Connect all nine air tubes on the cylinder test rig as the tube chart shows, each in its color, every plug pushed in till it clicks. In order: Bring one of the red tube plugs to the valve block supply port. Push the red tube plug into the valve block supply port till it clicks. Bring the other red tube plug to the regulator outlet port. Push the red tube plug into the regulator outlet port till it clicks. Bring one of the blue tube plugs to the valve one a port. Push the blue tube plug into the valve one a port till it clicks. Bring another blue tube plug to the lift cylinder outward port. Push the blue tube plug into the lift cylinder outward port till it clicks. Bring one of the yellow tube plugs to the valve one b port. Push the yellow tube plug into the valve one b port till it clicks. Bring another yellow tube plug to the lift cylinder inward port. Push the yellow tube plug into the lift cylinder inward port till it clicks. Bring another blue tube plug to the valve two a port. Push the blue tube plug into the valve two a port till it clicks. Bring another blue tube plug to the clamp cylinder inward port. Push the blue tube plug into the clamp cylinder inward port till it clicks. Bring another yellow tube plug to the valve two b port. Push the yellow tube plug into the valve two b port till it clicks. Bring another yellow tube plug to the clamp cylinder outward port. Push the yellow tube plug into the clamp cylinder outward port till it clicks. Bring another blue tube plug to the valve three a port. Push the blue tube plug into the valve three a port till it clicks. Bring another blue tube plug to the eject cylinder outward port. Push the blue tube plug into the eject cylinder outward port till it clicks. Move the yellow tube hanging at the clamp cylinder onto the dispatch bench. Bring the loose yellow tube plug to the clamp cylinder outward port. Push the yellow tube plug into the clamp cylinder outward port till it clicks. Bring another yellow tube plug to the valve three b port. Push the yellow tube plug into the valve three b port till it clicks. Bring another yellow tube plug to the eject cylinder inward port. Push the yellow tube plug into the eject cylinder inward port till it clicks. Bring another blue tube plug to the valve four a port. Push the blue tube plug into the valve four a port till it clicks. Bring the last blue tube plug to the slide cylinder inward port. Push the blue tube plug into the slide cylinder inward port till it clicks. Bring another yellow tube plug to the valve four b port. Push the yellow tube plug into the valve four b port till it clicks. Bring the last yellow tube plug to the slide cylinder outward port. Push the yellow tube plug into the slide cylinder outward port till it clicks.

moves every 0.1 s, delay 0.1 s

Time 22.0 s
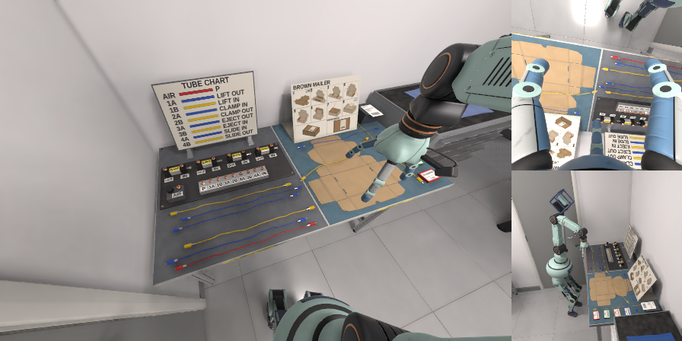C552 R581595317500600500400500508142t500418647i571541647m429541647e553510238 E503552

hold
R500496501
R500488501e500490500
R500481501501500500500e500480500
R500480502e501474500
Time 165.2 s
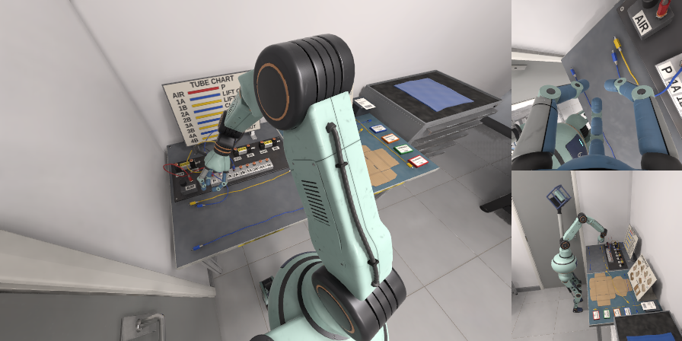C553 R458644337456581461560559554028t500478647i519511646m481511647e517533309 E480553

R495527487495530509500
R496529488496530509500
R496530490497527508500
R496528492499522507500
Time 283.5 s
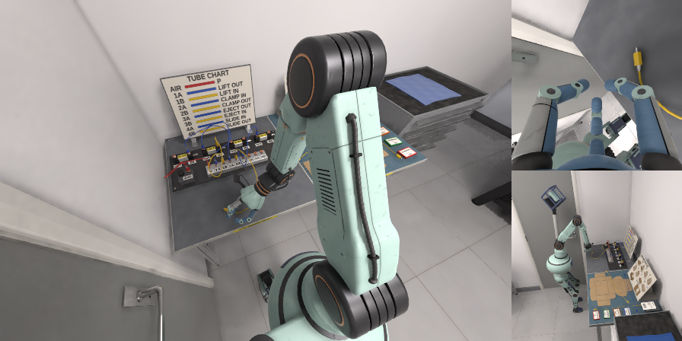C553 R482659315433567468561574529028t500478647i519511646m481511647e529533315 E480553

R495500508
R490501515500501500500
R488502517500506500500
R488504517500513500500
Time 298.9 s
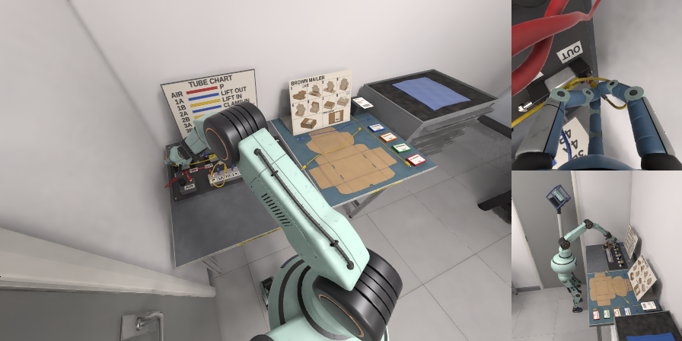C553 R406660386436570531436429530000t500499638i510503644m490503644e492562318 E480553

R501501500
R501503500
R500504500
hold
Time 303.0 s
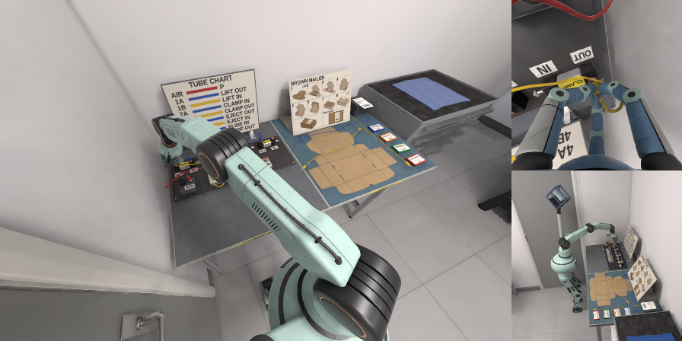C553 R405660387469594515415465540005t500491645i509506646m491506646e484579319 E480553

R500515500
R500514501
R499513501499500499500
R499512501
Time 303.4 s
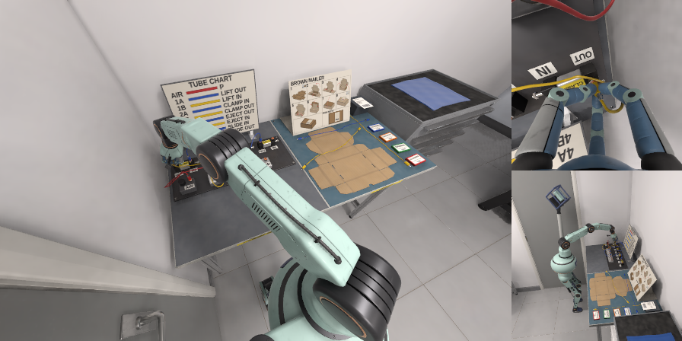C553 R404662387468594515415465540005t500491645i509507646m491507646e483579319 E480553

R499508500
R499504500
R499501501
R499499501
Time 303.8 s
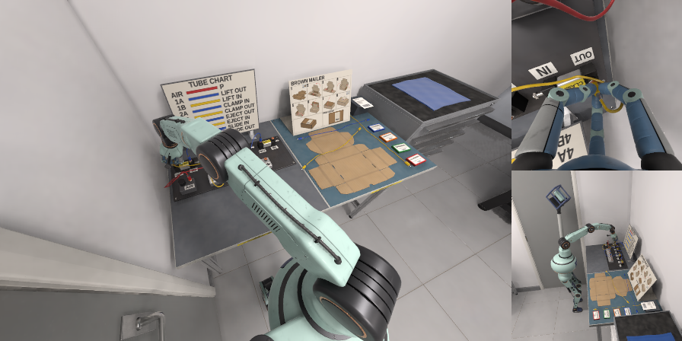C553 R405661386469594515415466541005t500491645i509506646m491506646e484579319 E480553

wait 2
Rt500530478m538478462
Rt500521485i471483474m529483474
Rt500503496i491494492m509494492
Rt500490501i507504500m493504500
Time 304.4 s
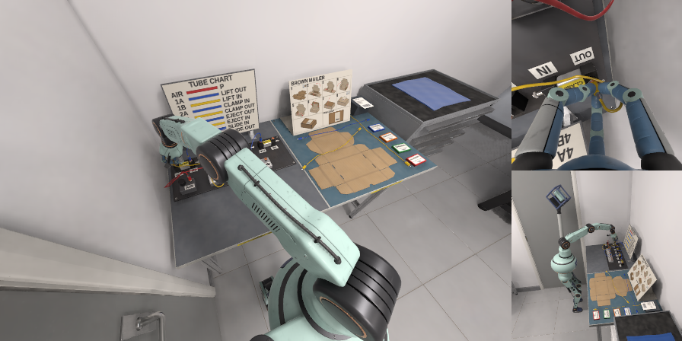C553 R405661386469594514415466541006t500489645i509505646m491505646e484580319 E480553

R500499500t500489502i510506501m490506501
R501497500t500490502i510507501m490507501
R501493499t500496501i506504501m494504501
R500489499m499501500
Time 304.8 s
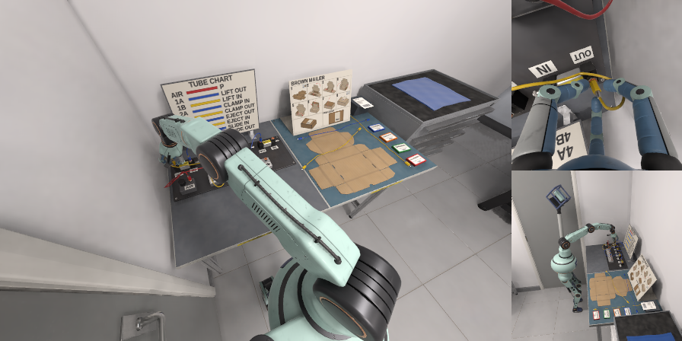C553 R405660387469594515415466541028t500478647i518510646m481511646e484579319 E480553

R500481499t500501500
R502474499500500499500
R504468498499500498500
R506466497499500498500i499500500
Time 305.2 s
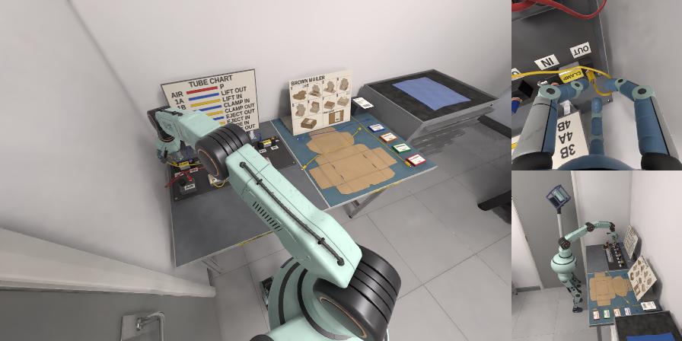C553 R406651386470594514415467541029t500478647i520511647m481511647e485575318 E480553

R506472497499500498500
R505481497
R503490498
R502496499
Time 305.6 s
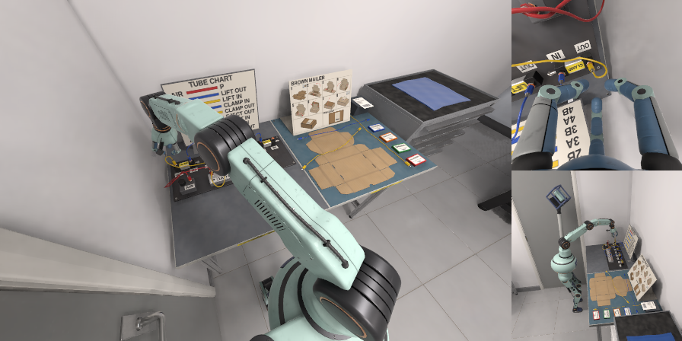C553 R408640385472595513414469541028t500478647i519511646m481511646e487568316 E480553

hold
hold
hold
R502488495499503499500
R506476489498507497500
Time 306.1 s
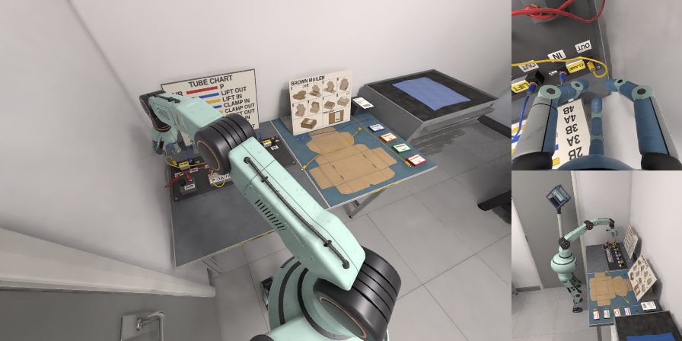C553 R409639384472595513414469542028t500478647i519511646m481511646e487567316 E480553

R514468480498510496500
R521466473498513496500
R530467468497515495500
R537471465496517494500
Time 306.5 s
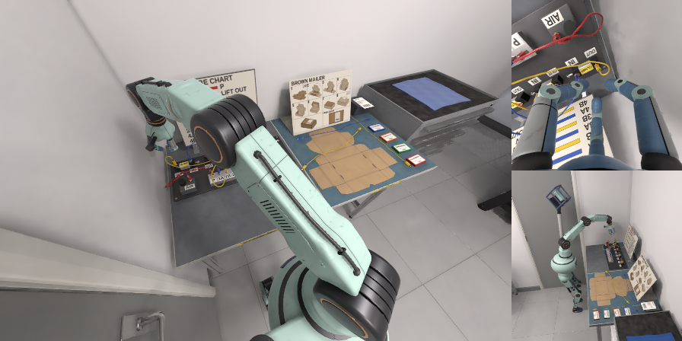C553 R415626375479597515421475556028t500478647i519511646m481511646e491554310 E480553

R542477465495517494500
R545481466494517494500
R549486469494517495500
R552490473494518495500
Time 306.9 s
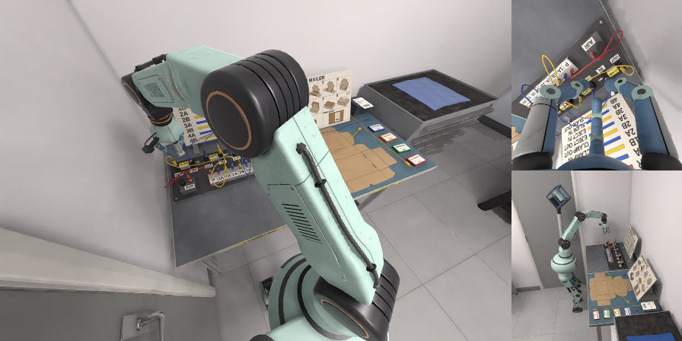C553 R434616359490599512437484576028t500478647i519511646m481511646e502534299 E480553

R554493476494517495500
R557496479493517495500
R558499484493516496500
R559502489494516497500
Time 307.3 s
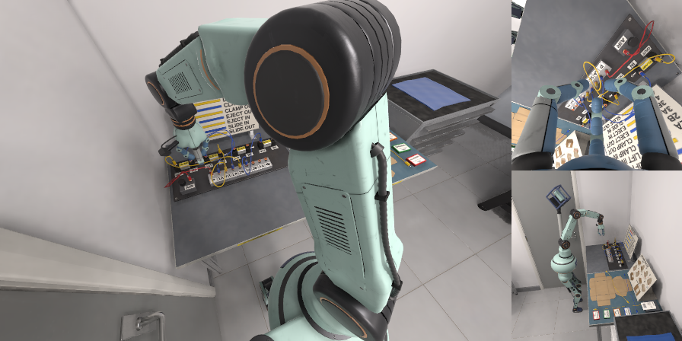C553 R458614349497600505457494590028t500478647i519511646m481511646e516522290 E480553

R559504494494515497500
R560506498494514497500
R560508503494513498500
R559510507495512498500
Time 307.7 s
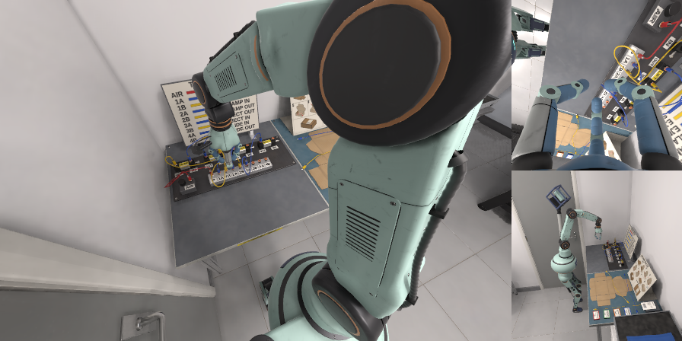C553 R483616346500600497478503597028t500478647i519511646m481511646e528516285 E480553

R552510510496510498500
R543509511497508498500
R533507510498505499500
R522505507
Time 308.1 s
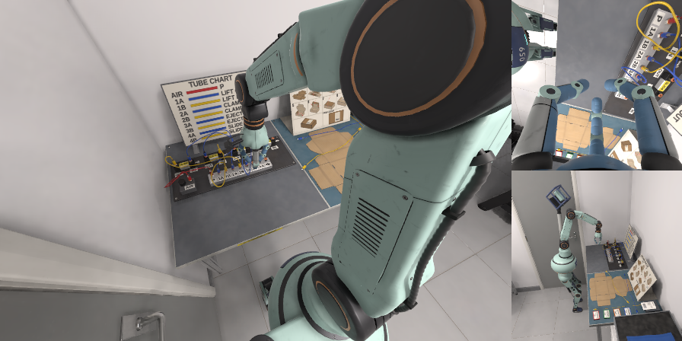C553 R504620349500600491492509599028t500478647i519511646m481511646e535515285 E480553

R511503504
R505501502
hold
hold
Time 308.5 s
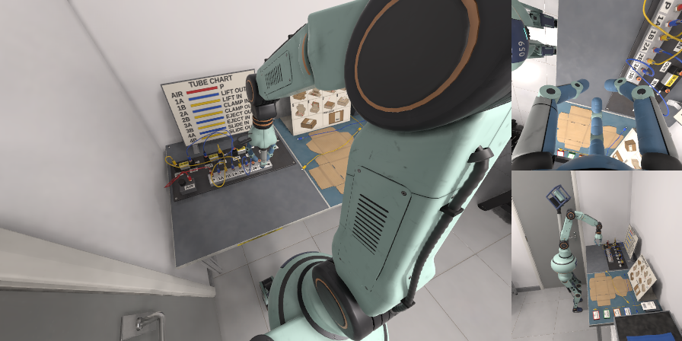C553 R509621350501600491492509599028t500478647i519511646m481511646e536515286 E480553

R500500501
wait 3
B500499500
B501496500
B502491500
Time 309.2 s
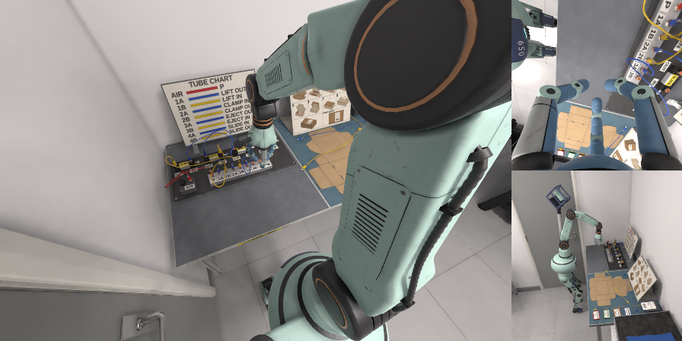C553 R509621350501600491492509599028t500478647i519511646m481511646e536515287 E480553

B504486500
B505481500
B506477500
B507474500
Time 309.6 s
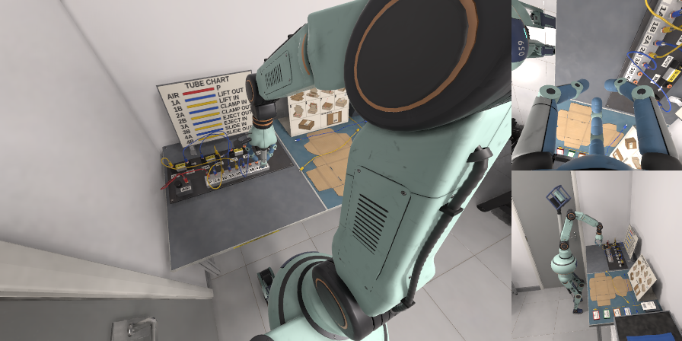C553 R509621351501600491492509599028t500478647i519511646m481511646e536515287 E480553

B508471500
B509467500
B510466500
B510464500
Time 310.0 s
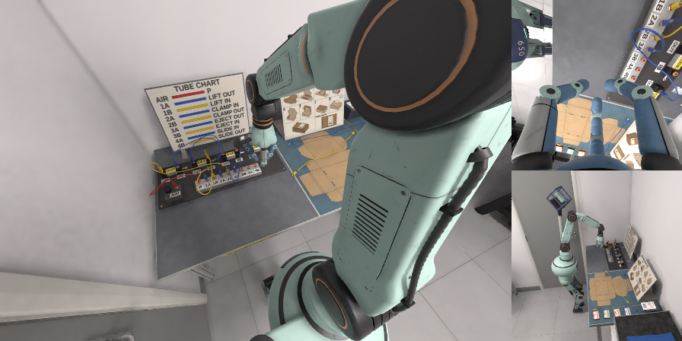C553 R509621350501600491492509599028t500478647i519511646m481511646e536515287 E480553

B510463500
B510463500
B510463500
B510464500
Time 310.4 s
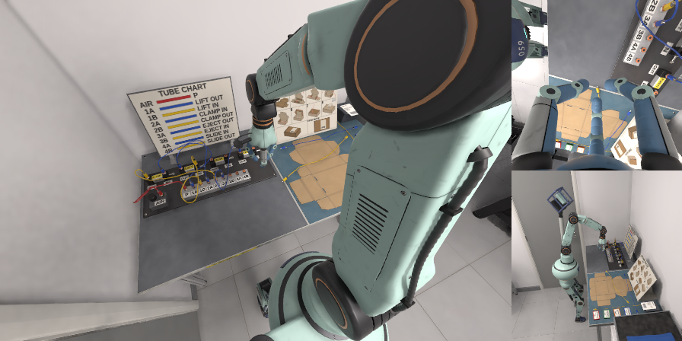C553 R509621350501600491492509599028t500478647i519511646m481511646e536515287 E480553

B509465500
B509468500
R500500499 B508471500
B507474500
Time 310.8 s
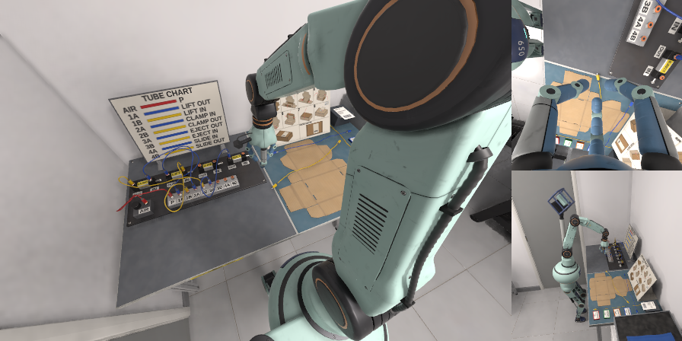C553 R509621350501600491492509599028t500478647i519511646m481511646e536515287 E480553

B506477500
B505481500
B504486500
B503490500
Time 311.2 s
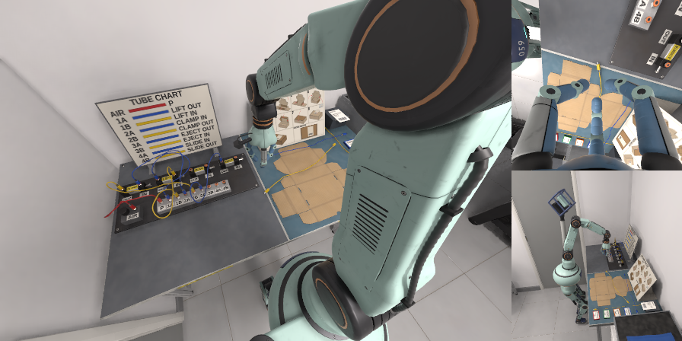C553 R509621350501600491492509599028t500478647i519511646m481511646e536515286 E480553

hold
hold
hold
hold
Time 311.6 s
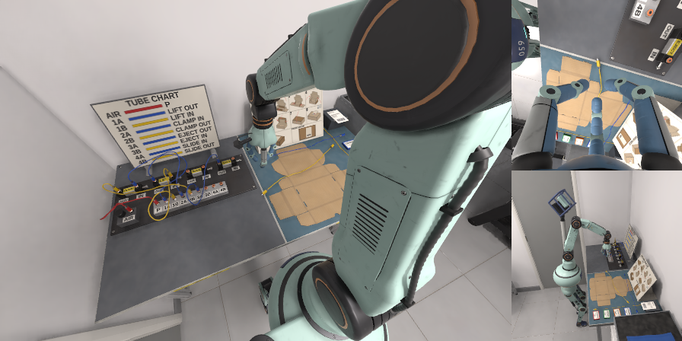C553 R509621350501600491492509599028t500478647i519511646m481511646e536515286 E480553

hold
R501502501499501500500
R505511502497504500500
R511521505493507500500
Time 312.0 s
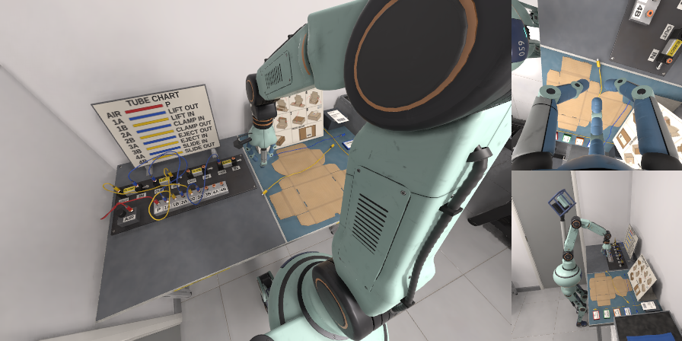C553 R509621350501600491493509599028t500478647i519511646m481511646e536515287 E480553

R516531508489512500500
R519538510486516500500
R521542511483519501500
R521541510482521503500
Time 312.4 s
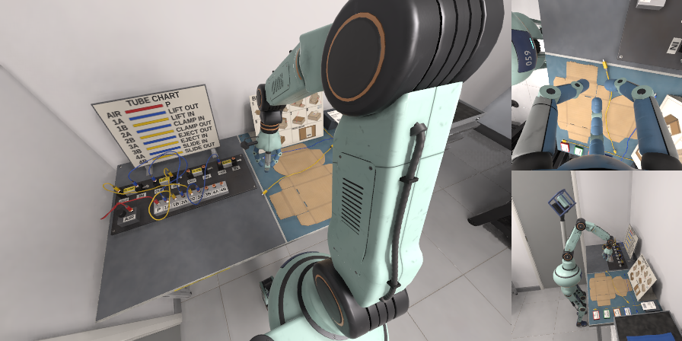C553 R515633353497597476509524597028t500478647i519511646m481511646e535522301 E480553

R520540509481522505500
R518538507482522506500
R517536506483521507500
R515533505485520508500
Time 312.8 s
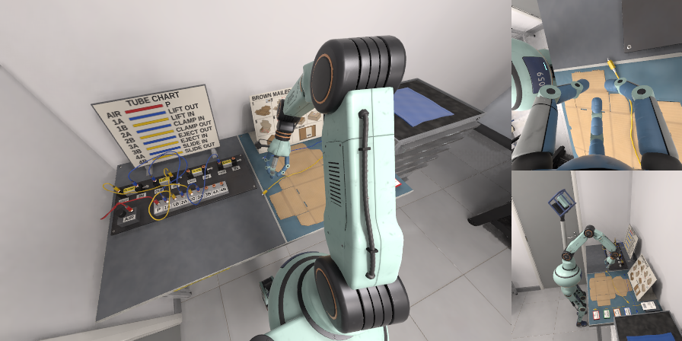C553 R523650356479586453535551578028t500478647i519511646m481511646e541538322 E480553

R512530503487518509500
R508524501489516508500
R504517499492511506500
R501511498496507504500
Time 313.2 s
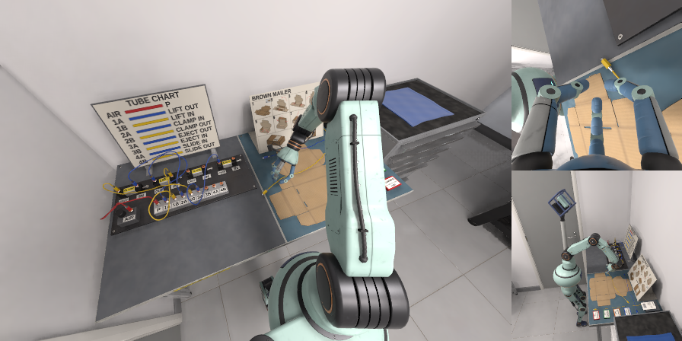C553 R527662357455571446546570555028t500478647i519511646m481511646e550553334 E480553

R500506498498504502500
hold
R500501500
hold
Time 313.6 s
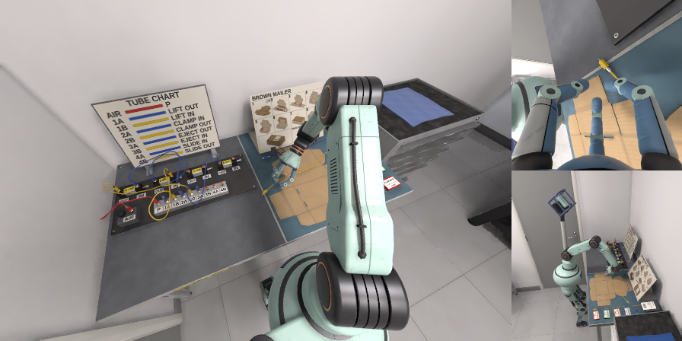C553 R528665357449567446546574548028t500478647i519511646m481511646e553556336 E480553

hold
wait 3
R499500499
hold
hold
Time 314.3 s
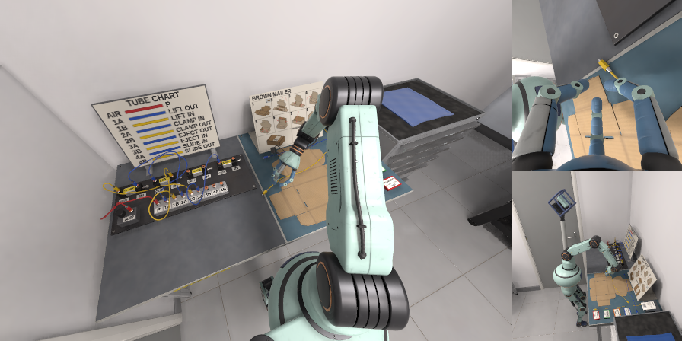C553 R527665356449567446546574548028t500478647i519511646m481511646e553556336 E480553

hold
R491504497500501501500
R482509494
R477512492500502500500
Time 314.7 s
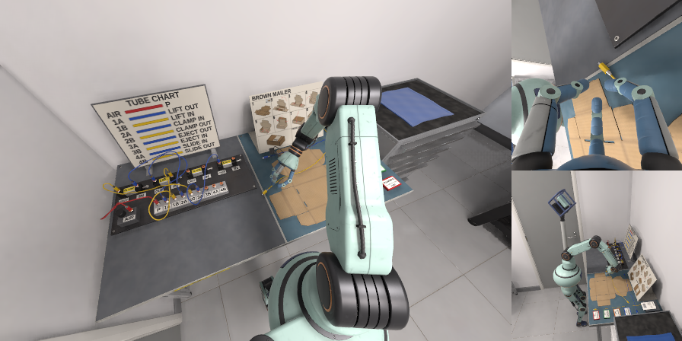C553 R525667356448567446546575548028t500478647i519511646m481511646e552556337 E480553

R476514490
R482513491500502500500
R488512493
R495511497
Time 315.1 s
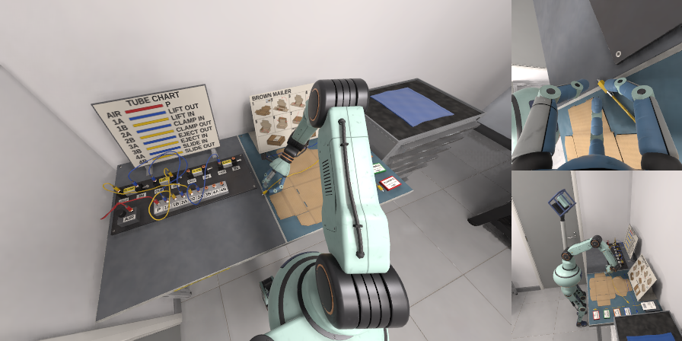C553 R516672352447567448548575547028t500478647i519511646m481511646e547558338 E480553

R499508499
R500506500
R500505500
hold
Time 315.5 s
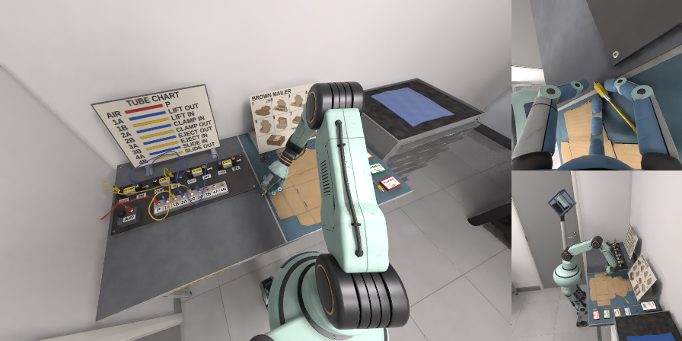C553 R515676352447567448548575547027t500478647i519510646m481510646e546560339 E480553

hold
hold
R501502501t500511500i490496501m510496501
R502503502t500509496i491496496m510496496
R501502502t500521489i475488485m525488485
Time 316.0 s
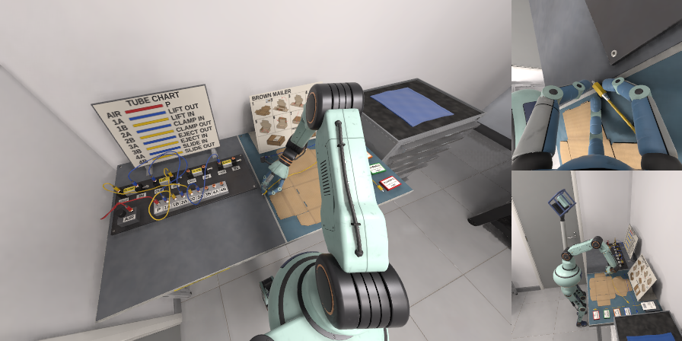C553 R515676352447567448548574547017t500484647i515507647m485507647e547561339 E480553

Rt500529481i465482470m535482470
Rt500526483i466483470m534483470
Rt500521486
Ri466483469m534483469
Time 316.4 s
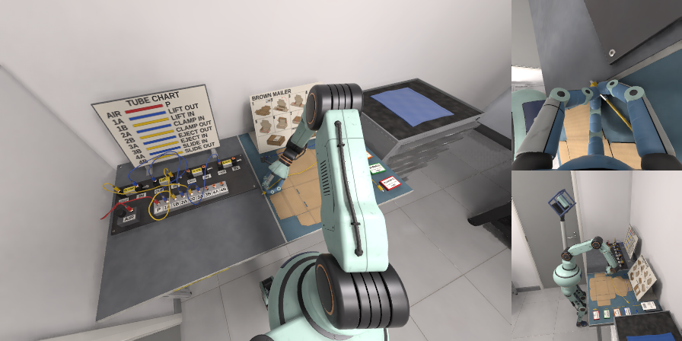C553 R516676352447567448548575547000t500497640i510503644m490503644e547562339 E480553

hold
R500498500t500518487i467484470m533484470
R500495500
R500489500t500516488i468485472m532485472
R500485500i469485473m531485473
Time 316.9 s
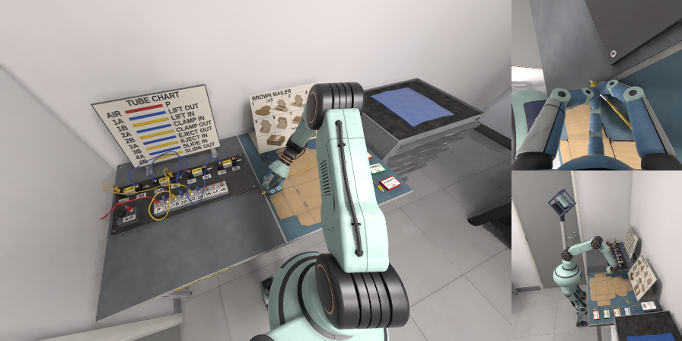C553 R516675352447567448548575547000t500498640i510503644m490503644e547561339 E480553

R500484500t500515489i469485474
R500485500i470486474m530486474
R500491500i470486475
R500497500m530486475
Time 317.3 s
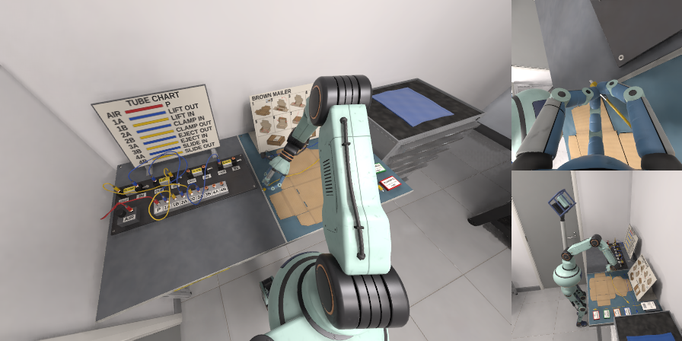C553 R516668353447567448548574547000t500498640i510503644m490503644e547556336 E480553

Rt500515490
hold
Rt500514490
Ri471486476m529486476
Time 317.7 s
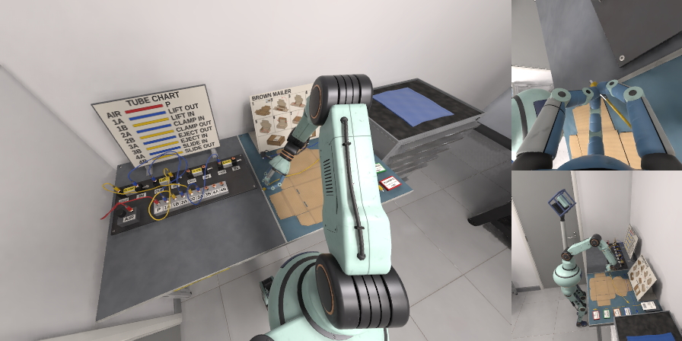C553 R516668352447567448548575547000t500498641i510503644m490503644e547555336 E480553

R500498501t500516488i468485472m532485472
R502486502t500518486i466484469m533484469
R504472503502498499500i466483468m534483468
R505458504505492496500t500519486
R504449504508486493500
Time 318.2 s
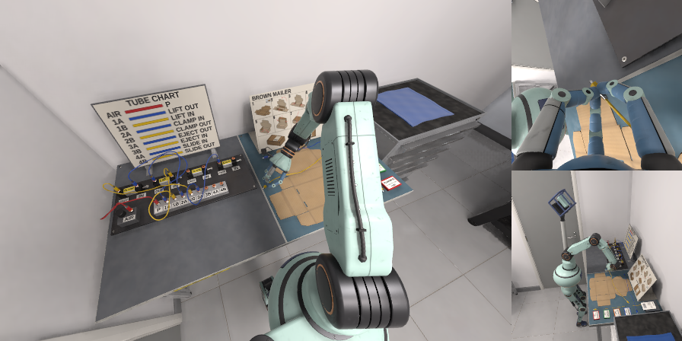C553 R516662353448568448547574548000t500498641i510503644m490503644e547551333 E480553

R502443505511481492500
R499442504514477491500
R494442503516475491500
R488450500516475493500
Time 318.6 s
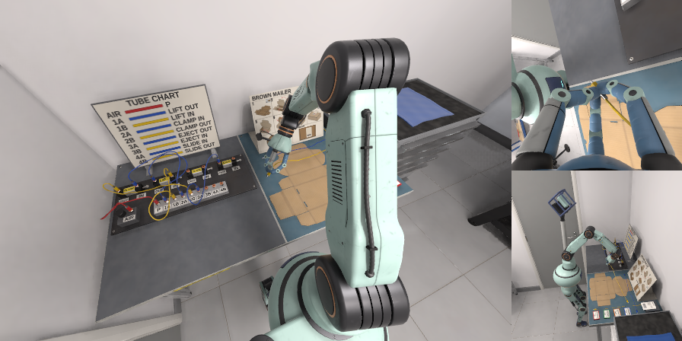C553 R518639355470581450539558571000t500498641i510503644m490503644e541534319 E480553

R482457499517475494500
R476465498518475496500
R470473497519475498500
R466480495518475500500
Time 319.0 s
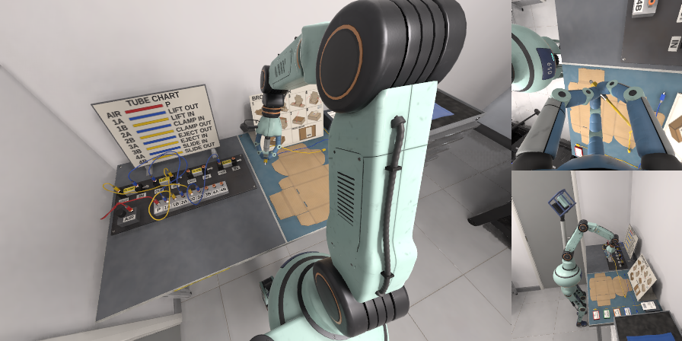C553 R512620355495594467513534593000t500498640i510503644m490503644e535523302 E480553

R464486495518476502500
R462491495518476503500
R461495494518475505500
R462499494517476507500
